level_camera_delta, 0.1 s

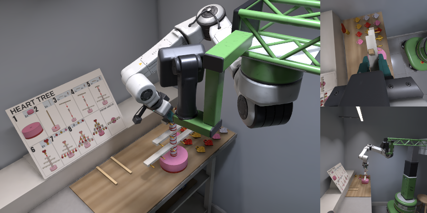R 4 680 890, 39 83 41, 72 1 -70, 27. Base. Camera 962, -3 58 81, 100 4 0

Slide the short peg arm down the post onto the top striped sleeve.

R500500500500500500511
